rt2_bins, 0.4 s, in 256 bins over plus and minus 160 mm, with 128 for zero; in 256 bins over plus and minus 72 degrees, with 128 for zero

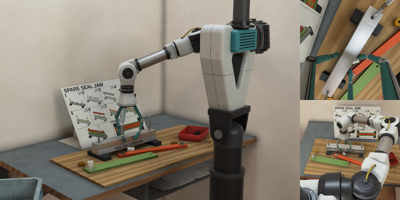R 565 -110 71, 0 1 -100, -99 15 0, 64, tips 0 -47 199, 29 18 199, -29 18 199. Base. Camera -739 1330 674, 62 -76 -22, -77 -63 0

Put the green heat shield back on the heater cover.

0 127 128 131 128 128 128 140 128 131 128 128 128 129 126 128 129 128 128 128
